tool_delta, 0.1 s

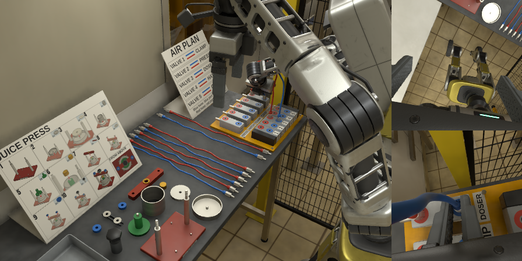R 296 873 1431, 34 77 53, 83 2 -56, 12. L 65 389 665, 0 100 0, 35 0 94, 110. Base. Camera 952, 0 60 80, 100 0 0

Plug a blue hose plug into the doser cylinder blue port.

R500499501500498499515 L501502500500500500500 B500500500
